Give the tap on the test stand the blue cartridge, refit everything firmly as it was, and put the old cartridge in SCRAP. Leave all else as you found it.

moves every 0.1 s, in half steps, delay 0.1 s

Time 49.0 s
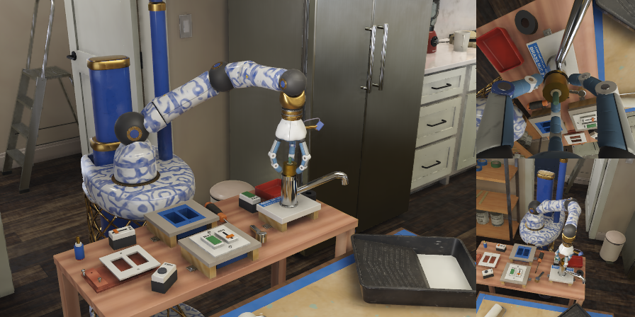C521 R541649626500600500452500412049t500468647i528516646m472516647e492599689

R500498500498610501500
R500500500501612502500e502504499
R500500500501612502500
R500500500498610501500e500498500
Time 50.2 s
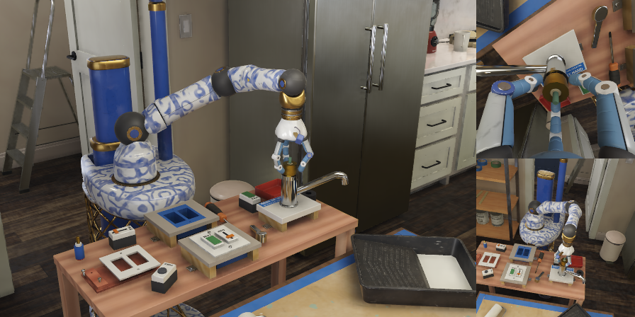C521 R542649626500600500406500533048t500468647i528516646m472516647e493602689

R500500500500486500500t500509500i493496500m508495500
R500500500500448500500t500512500i490494500m511494500
R498500501500412500500t500506500i491494500m506496500
R498500501500392500500t500507497i494496497m508496496
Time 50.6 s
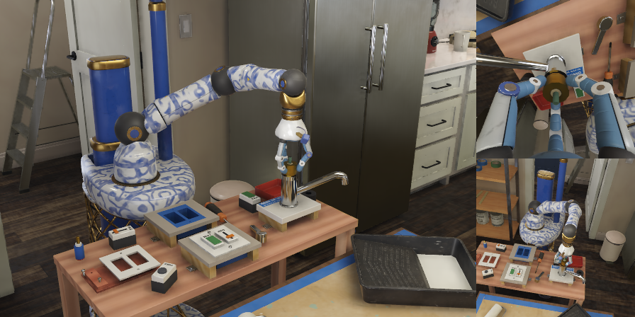C521 R542649626500600500400500499036t500474648i523513648m477513648e492600689

R498500501502388499500t500520490i478487487m524487486
R500500500502388499500t500531483i466481476m535481475
R498498501501390497500t500533481i463479472m538478471
R498498501501390497500t500533480i463478471m538478470
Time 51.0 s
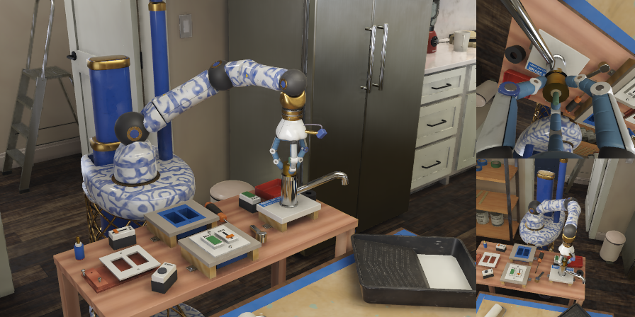C521 R542649626500600500432500427033t500476647i521513646m479512646e490595688

R498496501502388499500
R499496498500388500500
R499496498499390498500m538477470
R500496500501390497500
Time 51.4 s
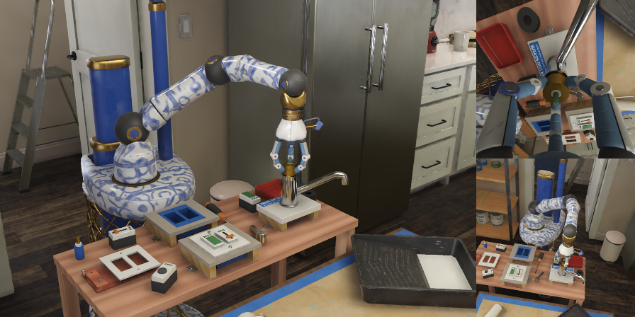C521 R542649626500600499517499401033t500477646i521513646m479512646e487590687

R500496500502390499500
R500496500502390499500
R500496500502388499500
R500496500502388499500
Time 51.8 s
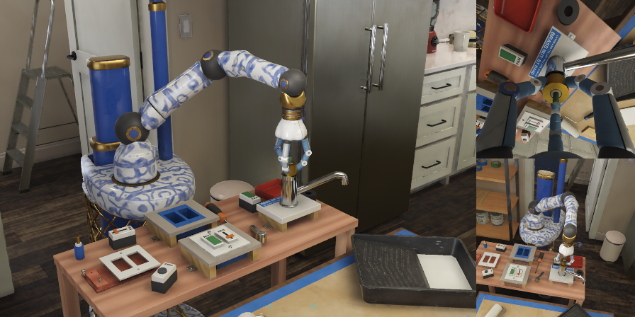C521 R541649626500600500577500436033t500477646i521513646m478512646e485586684

R500496500502388499500
R498496501502390499500
R499496503502390499500
R499496503502390499500
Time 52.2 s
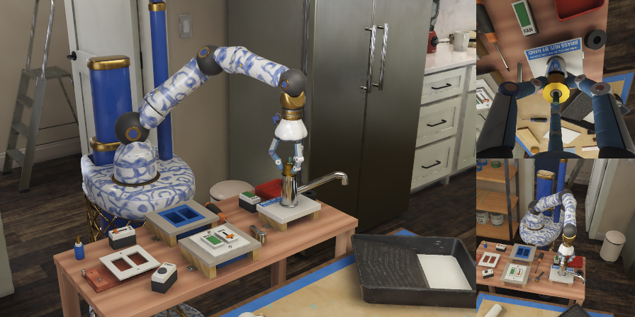C521 R541649626500600499599500512033t500476646i521513646m478512646e482582681

R499496503502388499500e482478476
R499494503502388499500e488484482
R499494503502388499500
R499494503502390499500e502500499
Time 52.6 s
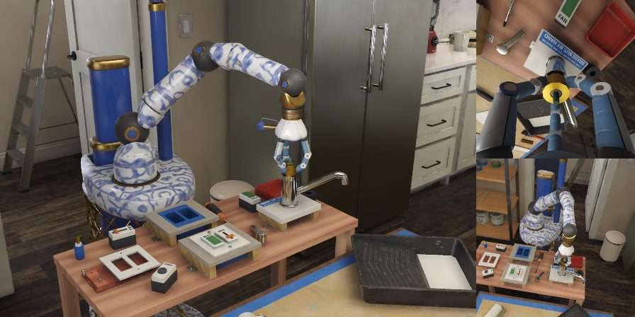C521 R542649625500600499559500581033t500476646i521513646m478512646e479578677

R499494503503390501500
R499494503503388501500e503502501
R498494504502388499500
R498494504502388499500
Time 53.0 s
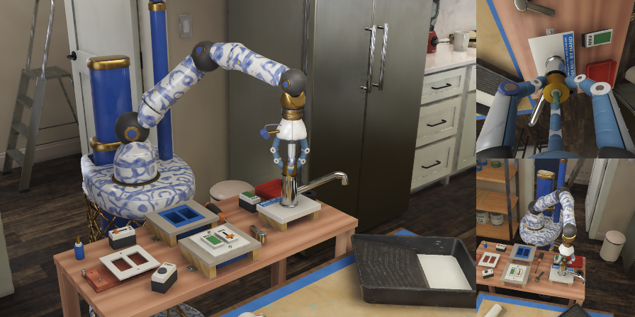C521 R542649625500600500482500598033t500476646i521513646m478512646e479578677

R498494504502398499500
R498494504502434499500
hold
hold
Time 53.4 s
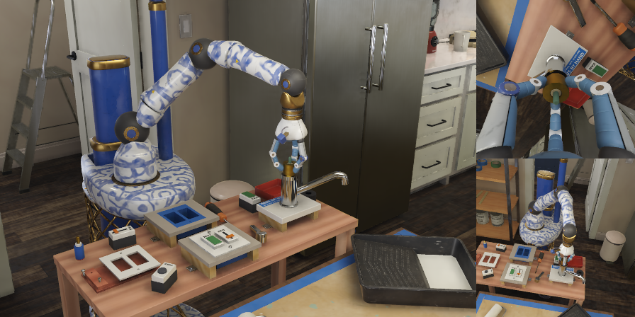C521 R542649625501600500437501578033t500476646i521513646m479512646e477576675

hold
R498496504t500518492i479487488m522488488
R498496504501506502500t500501500i499500500m501500500
R498498504501508502500t500499500i501500500m499500500
R497500502501518502500t500499500i501501500m499501500
R498502501498552501500t500499499i500501499m499501499
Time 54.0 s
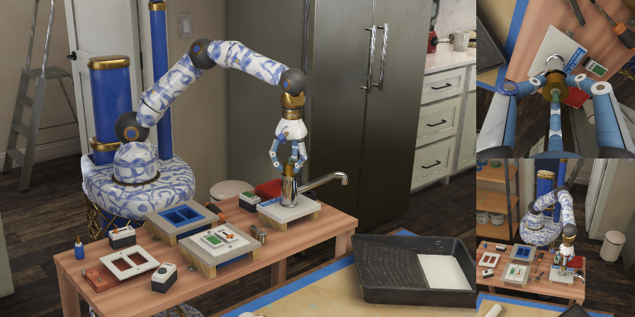C521 R542649626500600500440500580038t500473647i524513647m477513647e478577675

R498502501498590501500t500499499i501502500m498501500
R498500501499608503500t500495499i504503500m495503500
R500500500501612502500t500495499i504503500
R500500500498612501500t500496500m497502500
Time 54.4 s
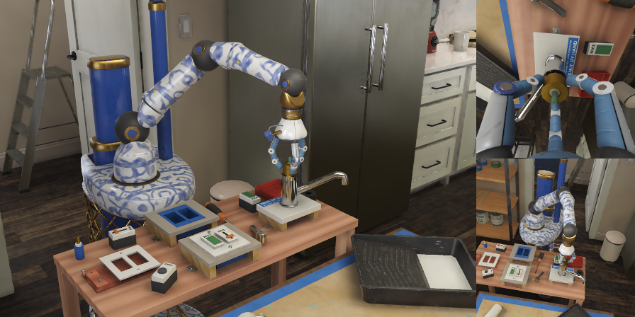C521 R541649626500600500500500600045t500469646i526515646m474515647e481580679

R500500500498610501500t500499500
R499500498498610501500i501500500
R499500498501610502500
R500498500501612502500
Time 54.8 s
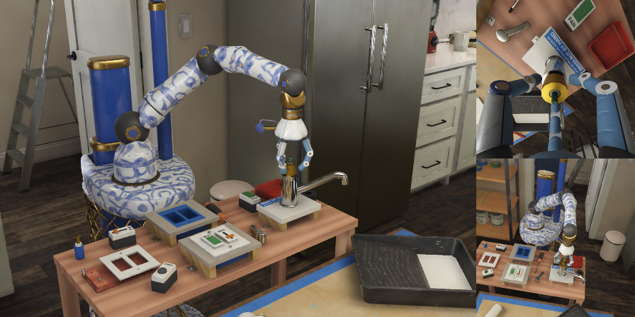C521 R541649626500600500572500569049t500467646i528516646m472516647e484584683

R500500500498610501500
R500500500498610501500
R499498498500612500500
R499500498500610500500
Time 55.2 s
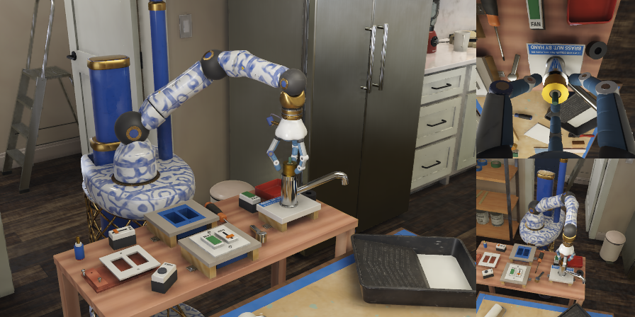C521 R542649626500600500599500485049t500467646i528516646m472516647e487589686

R500500500499610503500
R500500500499610503500
R499500498500612500500
R500500500500610500500
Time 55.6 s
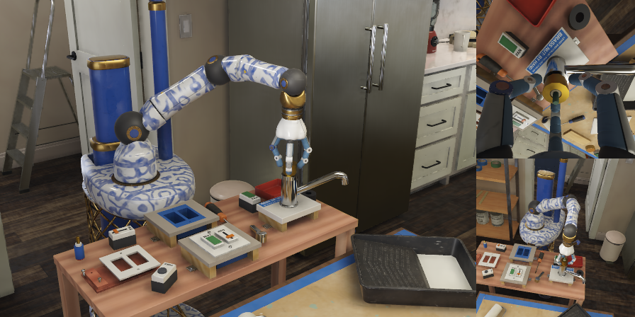C521 R542649626500600500565500424049t500467646i528516646m472516647e489593688

R500498500500610500500
R501500497498610501500
R500500500499610503500
R500500500501612502500
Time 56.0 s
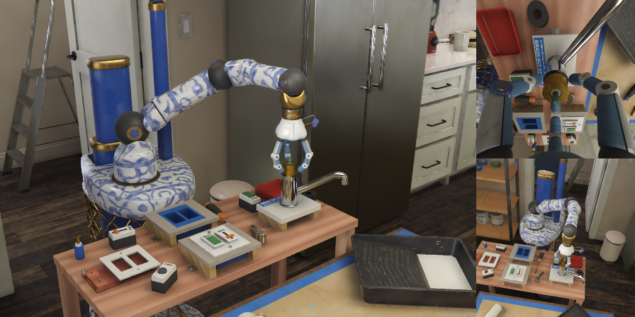C521 R542649626500600500490500401049t500467646i528516646m472516647e491598689

R499498498500612500500
R499500498498612501500
R499500503498610501500e501504502
R500500500498610501500
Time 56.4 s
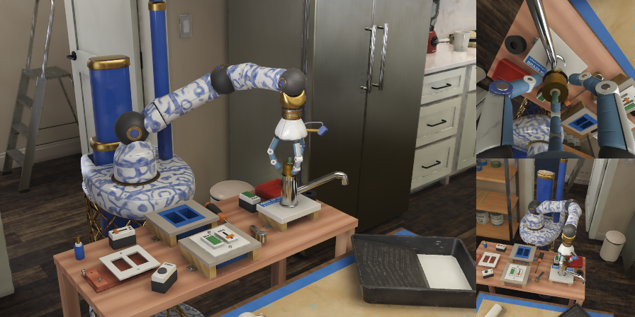C521 R542649626500600500420500439049t500467646i528516646m472516647e493600689

R500498500500610500500e500498500
R500498500501610502500e499496498
R498500501501604502500
R499500498498566501500
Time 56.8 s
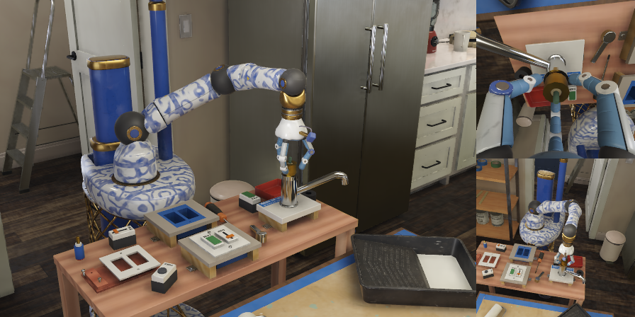C521 R542649626500600501401500515049t500467646i528516646m472516647e493601689

R500500500498526501500
hold
hold
R500500500500496500500t500502500i498499500m502499500
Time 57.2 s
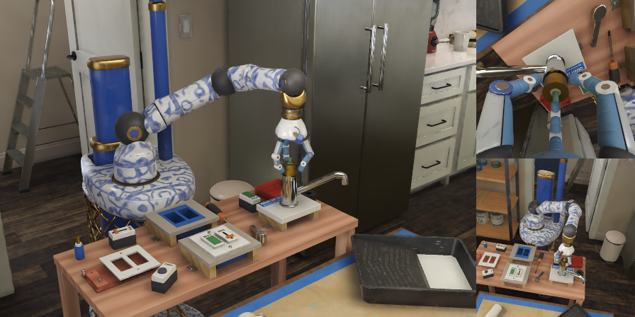C521 R541649626500600500406500535049t500467646i528516646m472516647e493601689

R500500500500484500500t500507500i493496500m507496500
R500498500502448499500t500511500i490494500m510494500
R500498500502412499500t500511500i490494500m509495500
R499498498501392497500t500503498i493496497m507497497
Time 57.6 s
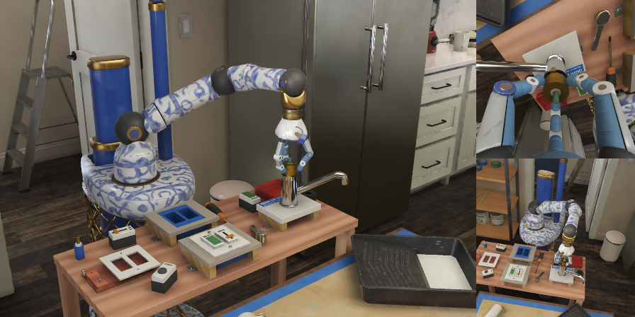C521 R542649626500600500400500510037t500474647i523514647m477513647e492599689

R500500500501388497500t500515492i479486487m523488487
R500500500499388498500t500527484i466479474m535481473
R500498500500388500500t500530483i464478471m537480470
R500496500502388499500i465478472m537480471
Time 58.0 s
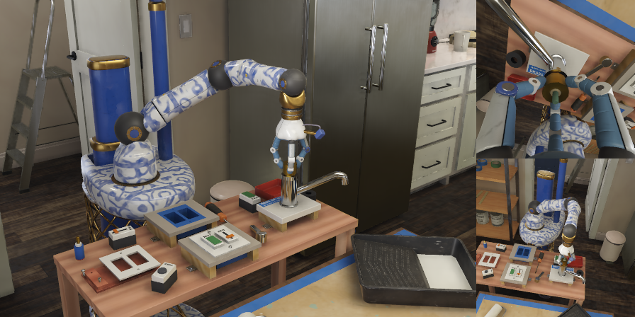C521 R541649626500600500424500435033t500475645i521513646m479511646e490595688

R500496500502388499500t500528484m536480472
R498496501501388497500i465478473
R498496501501388497500m537481472
R499496503502390499500
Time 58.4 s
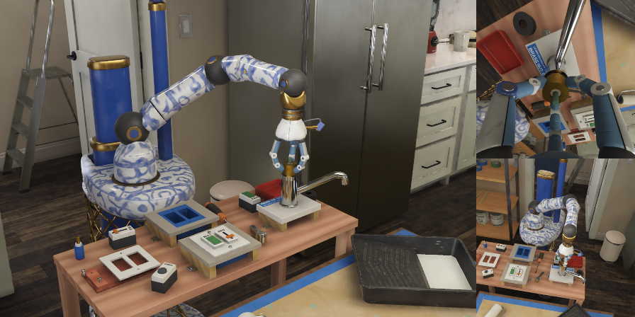C521 R541649626500600500496500400033t500475645i521513646m479511646e487590686

R499496503502388499500
R499496503502388499500
R498496501502390499500
R498498501502390499500
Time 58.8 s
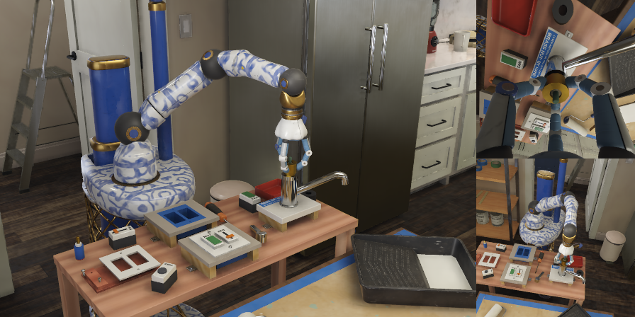C521 R542648626500600500577500436033t500476645i521513646m479512646e484585683

R499498503502388499500
R499498503502388499500
R499498503502388499500
R498498501502388499500
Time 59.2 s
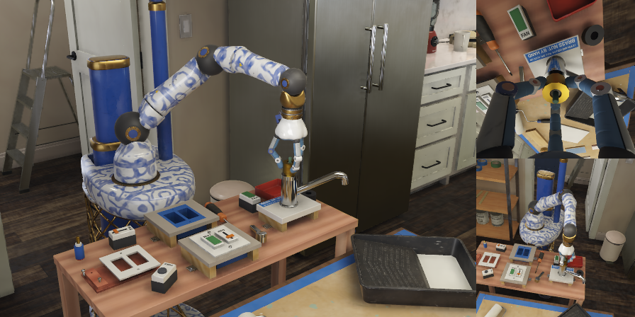C521 R542648626500600500600500502033t500476645i521513646m479512646e481581680

R498498501502388499500
R499498503502388499500
R499498503502388499500i466477473e493492493
R498498501502388499500e499500503
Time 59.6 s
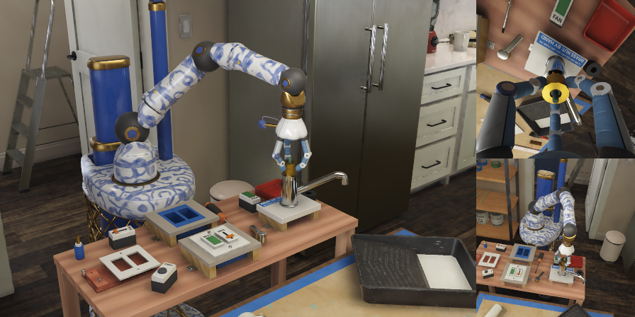C521 R542648626500600500567500575033t500475645i521513646m479511646e479578677

R498498501502390499500e499502503
R498498501502390499500e499502503
R498498501502390499500
R498500501500388500500
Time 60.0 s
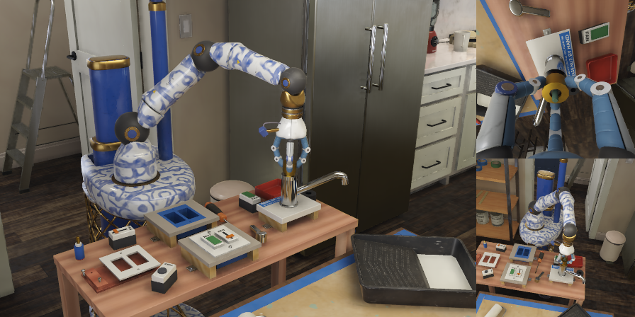C521 R542648626500600500492500600033t500475645i521512646m479512646e479578677

R500498500501396497500
R500498500501434497500
R498500501500474500500
hold
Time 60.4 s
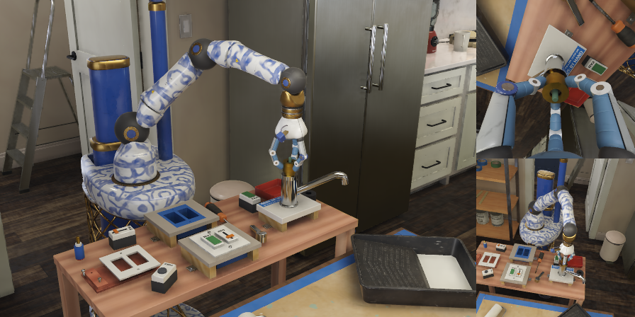C521 R542648626500600500437500577033t500475645i522512646m479512645e477577675

R499498498
hold
R500494500
R500486500
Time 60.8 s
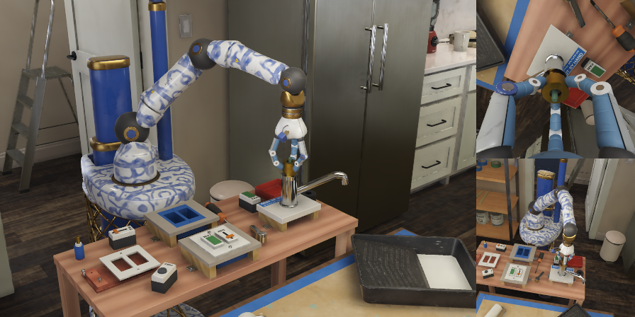C521 R541648626500600500436500577033t500475645i522512646m479512645e477577675

R500472500
R499460498500502500500
R498450489500506500500
R495448474500512500500
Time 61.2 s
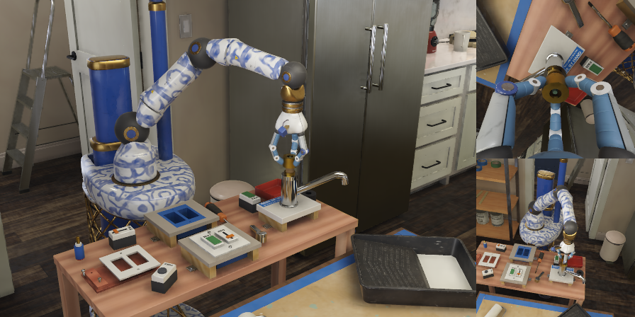C521 R541641626500600500437500578033t500475645i522512646m479512645e476576674

R490468452500526500500
R486496430500540500500
R484534415500554500500
R482566409500562500500
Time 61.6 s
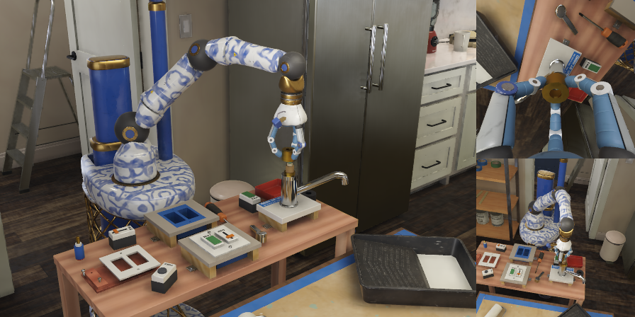C521 R539637614500600500456500590033t500475645i522512646m479512645e479579667

R481592412500566500500
R483604423498566501500
R487610435498562501500
R489610450498554501500
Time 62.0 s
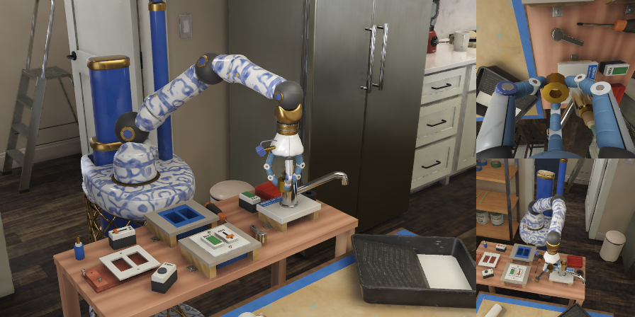C521 R536657597500600500502500600033t500475645i522512646m479512645e486590659

R493604467497544499500e523542480
R495594482499534498500
R496578493499524498500
R499562498500516500500
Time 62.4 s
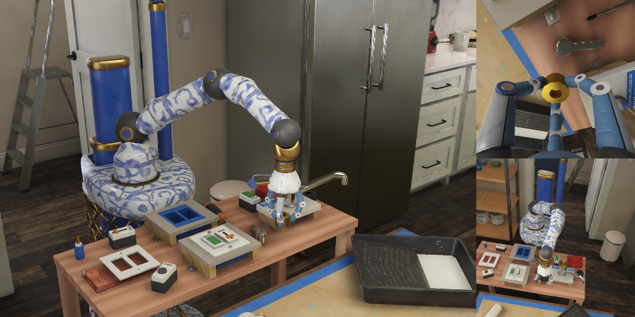C521 R534678590500600501532499595033t500475645i522512646m479512645e491598655

R499544503
R500528500
R500516500
R500508500
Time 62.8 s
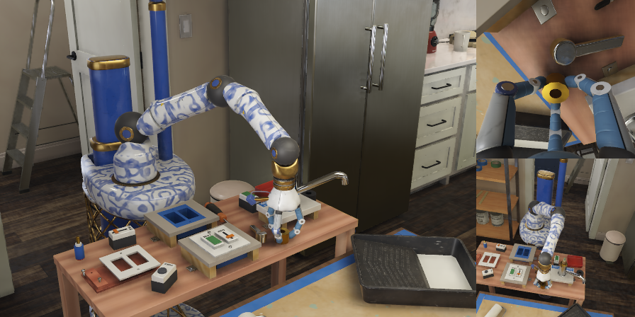C521 R534687590500600501537500593033t500475645i522512646m479512645e492601655

R499506503
R499506503500500500500
hold
R500504500i464478472m535481474
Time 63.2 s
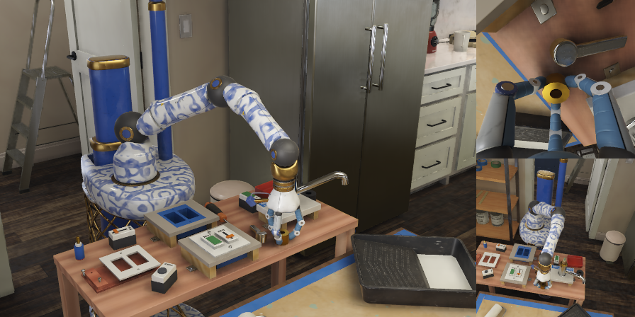C521 R534687590500600500537500593033t500475645i522512646m480512645e492601655

Rt500522489i471482481m528484482
Rt500508497i489493495m511494495
R500502500t500499500i500500501m500500501
Rt500499500i501500500m499500500
R500500500t500499500i501500500m499501500
R500496500t500498500i501501500m499501500
R500490500t500494500i505503500m494504500
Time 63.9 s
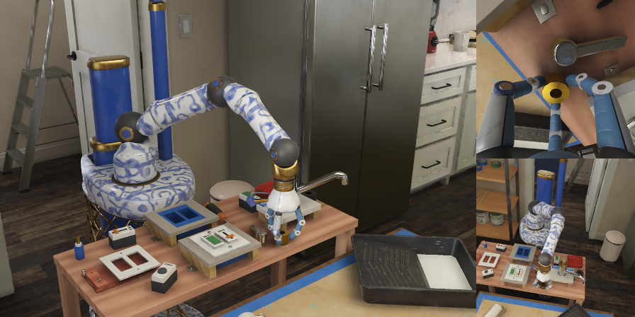C521 R535687590500600500537500593038t500473645i525514646m478513646e492601655

R500472500t500491501i507504500m492505500
R498450501t500494501i505503500m493503500
R499424503
R503402508500498500500
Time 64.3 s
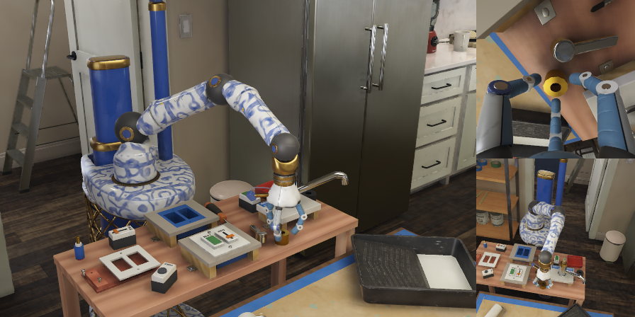C521 R534680590500600500537500593054t500465646i530517646m470517646e490597656

R506388520500494500500
R508384535500490500500
R511388555501484502500
R514394570501480502500
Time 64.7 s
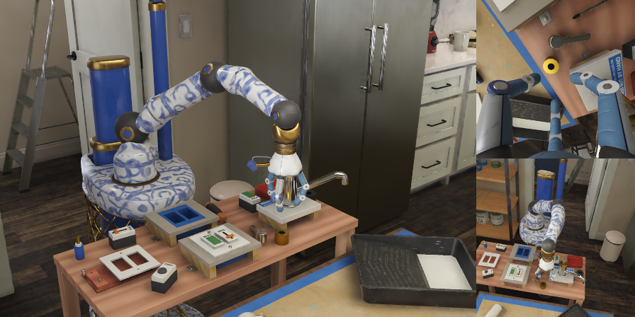C521 R536656596501600500532500595054t500465646i531517646m469517646e485587661

R516406585501478502500
R518422591500476500500
R518444591500478500500
R515466583503482501500
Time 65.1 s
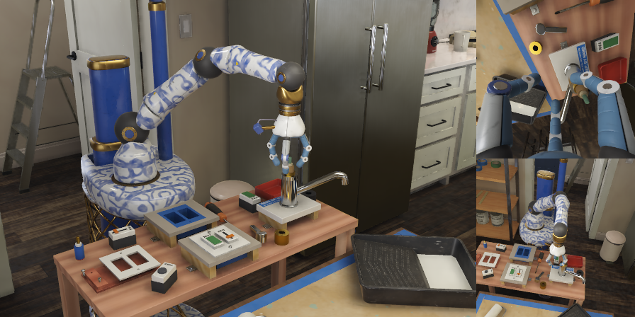C521 R539637613500600499516501599054t500465646i531517646m469517646e480579671

R512484563503488501500
R508494542501492502500
R504498521
R502500506
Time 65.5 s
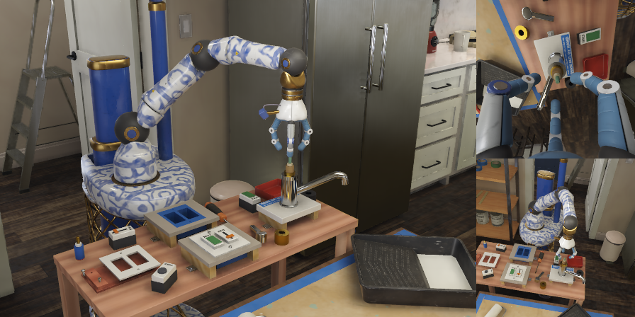C521 R541634626500600500508500600054t500465646i531517646m469517646e478578677

hold
hold
hold
R500510500t500504500i496498500m504498500
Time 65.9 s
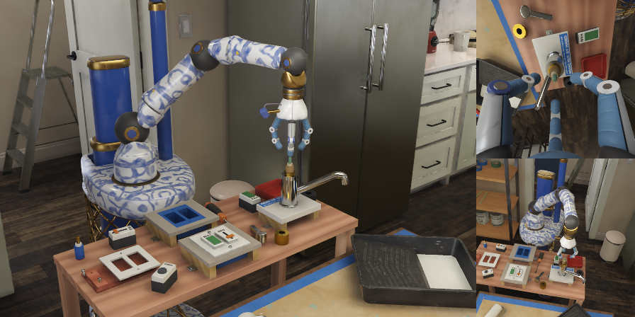C521 R542634626500600500508500600054t500465646i531517646m469517646e479578676

R500522500
R500538500t500504500i496498500
R500550500t500504500i496498500m503498500
R499554498t500504500i496498500m503498500
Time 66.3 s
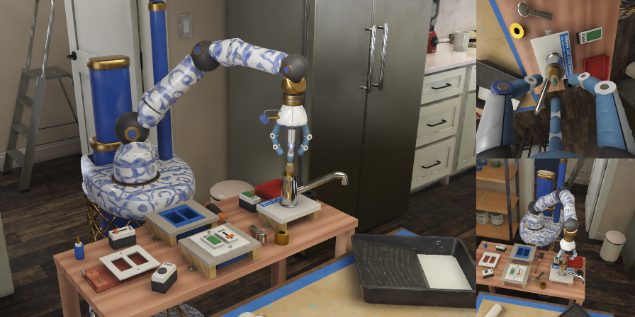C521 R542643626499600500508500600043t500470646i526515646m474515646e480579678

R499548498499500498500t500504500i496498500m503498500
R498532501t500504500i496498500m503498500
R498518501t500504500i496498500m503498500
Rt500504500i496498500m503498500
